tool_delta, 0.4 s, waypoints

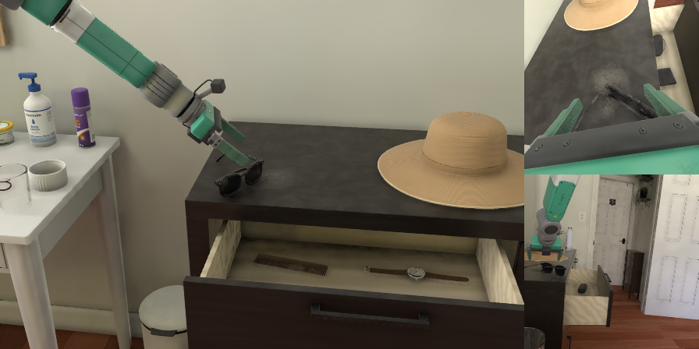R -52 538 1216, 73 68 7, 9 0 -100, 110. Base. Camera 1448, 0 44 90, 100 1 0

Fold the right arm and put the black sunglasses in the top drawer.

R500496500495499504500 B500500500
